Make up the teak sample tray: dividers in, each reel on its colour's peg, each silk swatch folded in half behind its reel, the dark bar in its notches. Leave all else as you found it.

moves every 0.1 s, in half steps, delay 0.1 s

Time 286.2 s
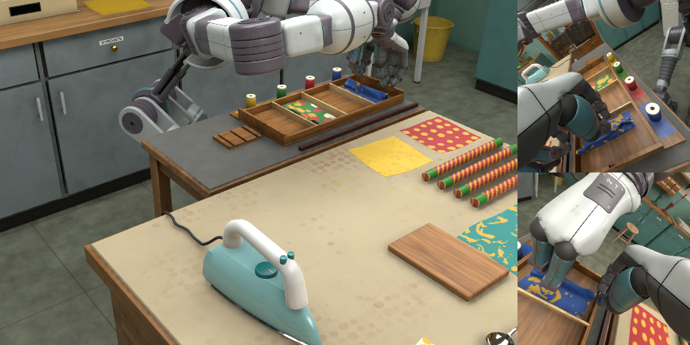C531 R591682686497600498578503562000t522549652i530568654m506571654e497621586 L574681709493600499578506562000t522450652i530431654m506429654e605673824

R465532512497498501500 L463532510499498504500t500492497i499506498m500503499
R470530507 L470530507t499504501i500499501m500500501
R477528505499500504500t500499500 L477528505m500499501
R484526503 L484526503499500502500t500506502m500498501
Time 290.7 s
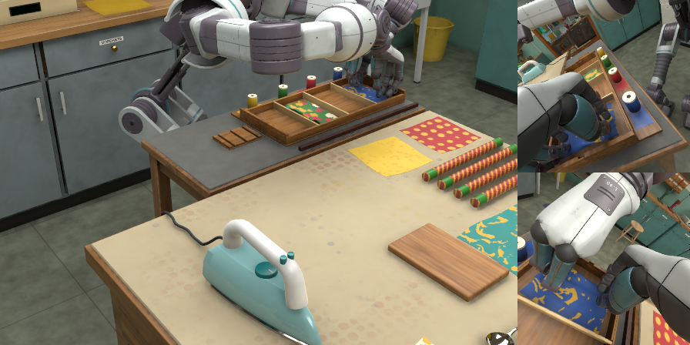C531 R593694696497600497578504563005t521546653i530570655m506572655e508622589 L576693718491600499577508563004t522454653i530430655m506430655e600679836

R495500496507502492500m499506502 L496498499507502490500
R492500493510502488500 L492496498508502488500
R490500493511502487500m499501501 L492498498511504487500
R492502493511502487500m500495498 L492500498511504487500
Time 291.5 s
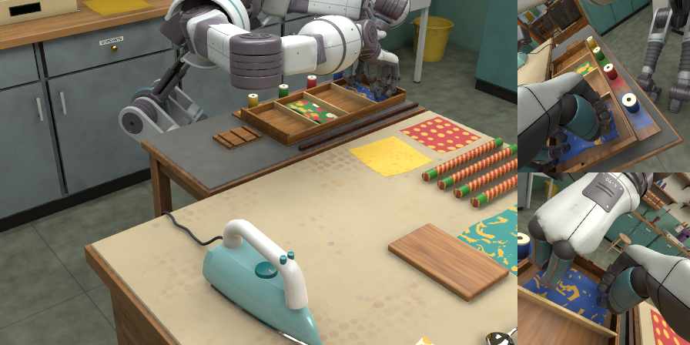C531 R591694694512599509578486561004t521546653i530570655m506571655e495629583 L575693717506599511579488561004t522454653i530430655m506430655e604672829

R498506499 L498504499
hold
hold
hold
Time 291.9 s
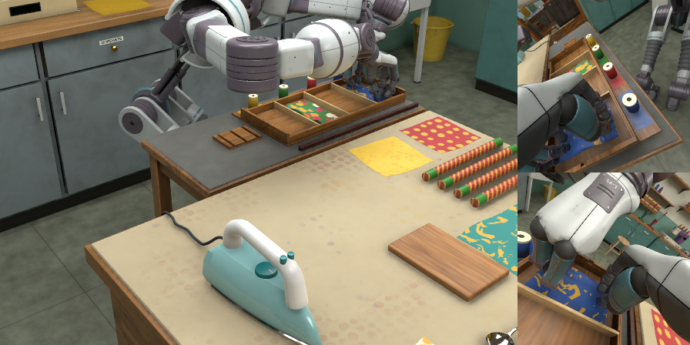C531 R591695694512599509578485560004t521546653i530570655m506571655e495630583 L574694717507599512579487560004t522454653i530430655m506430655e604672828

L500502500
L500504500
L498504499
R499500497 L495502496
R497500497 L493500496e503494499
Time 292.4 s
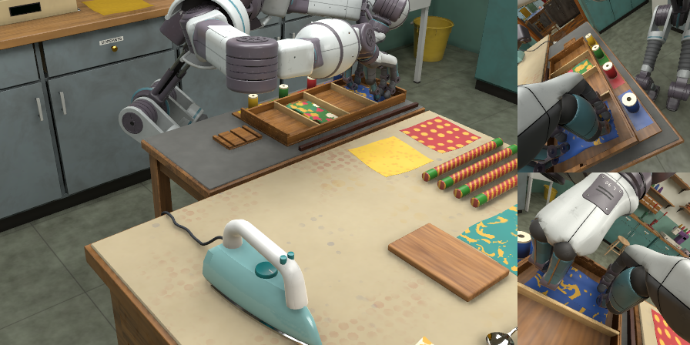C531 R591695694512599509578485560004t521546653i530570655m506571655e495630583 L574694717507599512579487560004t522454653i530430655m506430655e604673828

R495500496 L494500494
R495500496 L494500494
R495500496 L494500494
hold
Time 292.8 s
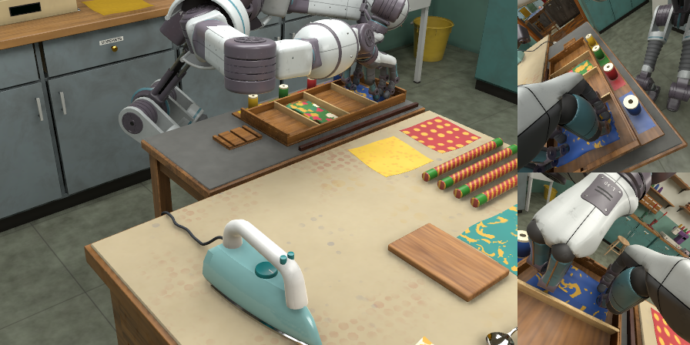C531 R590695693512599509578485560004t521546653i530570655m506571655e493630583 L573694716507599512579487560004t522454653i530430655m506430655e604672827

L498500499
hold
hold
R500502500
R500504500499500502500 L498500499497500501500
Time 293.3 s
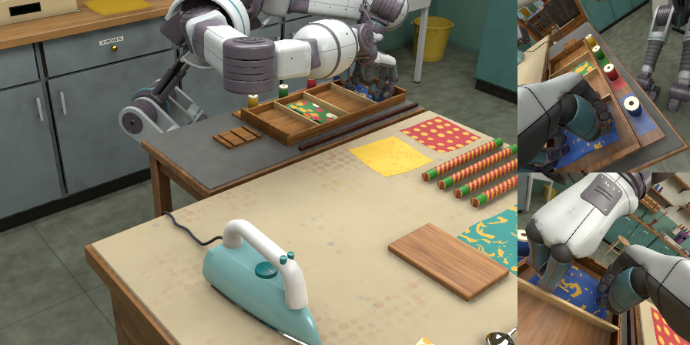C531 R590695693512599509578485560004t521546653i530570655m506571655e493630583 L572694716507599512579487560004t522454653i530430655m506430655e604672827

R500506500497500503500 L497500497497500503500
R498504499497500503500 L495500496497500503500
R495504496497500503500e502506501 L495500496499500504500
R494502494497500503500 L493502496499500504500
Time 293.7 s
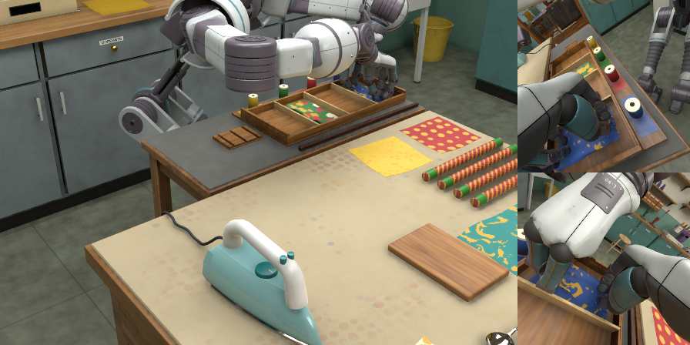C531 R589695693510599507579488561003t521547653i530570655m506571655e494630583 L571694715505599510579490561004t522454653i530430655m506430655e604673827

R494502494497500503500 L494502494497500503500
R494502494499500504500t500497501 L494500494497500503500
R494502494499500504500t500497501 L493500496497500503500m500499500
R494502494497500503500t500496501 L494500494m500498500
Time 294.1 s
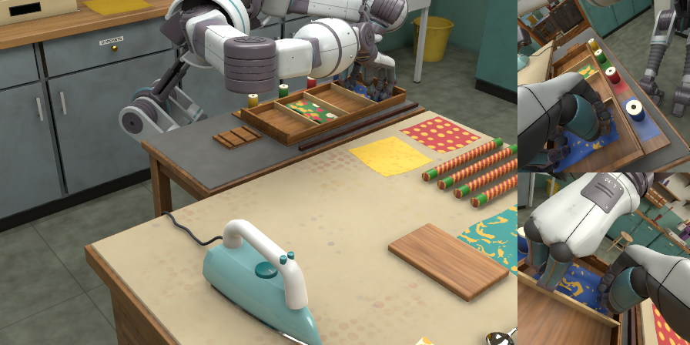C531 R588696692508600506579490561002t522548653i530570655m506571655e493630583 L570695714502600508579493561002t522454653i530430655m506433654e604674827

R495502496 L495502496499500502500m500496501
Rt500495502 Lm500494502
Lm500493502
Rt500495502 Lm500492503
